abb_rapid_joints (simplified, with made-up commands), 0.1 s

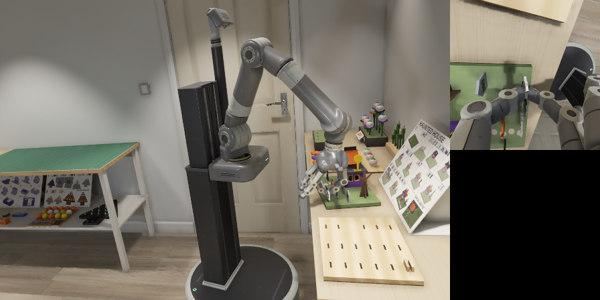R joints 22 21 7 115 -16 61 125, 482 -113 66, -12 8 -99, -92 -38 8, 0, tips 0 -11 175, 30 103 174, 0 11 178, -30 94 177. Torso joints 659. Base. Camera 685 -1289 649, -45 84 -31, 89 43 -12
MoveAbsJ [22.4,20.7,6.7,115.0,-16.2,61.4,125.1], v10, fine, tool0;
g_MoveTo 0.0;
Set_thumb [0.0,-10.7,175.4];
Set_index [30.3,102.8,173.5];
Set_middle [0.0,10.7,177.6];
Set_ring [-30.3,94.2,176.5];
Set_torso [658.9];
Set_base [0.0,0.0,0.0];

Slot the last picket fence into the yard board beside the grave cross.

MoveAbsJ [22.0,21.5,6.7,114.4,-16.9,62.2,125.0], v40, fine, tool0;
Set_thumb [0.0,1.0,169.5];
Set_index [30.3,107.8,170.0];
Set_middle [0.0,-9.1,167.8];
Set_ring [-30.3,94.0,176.6];
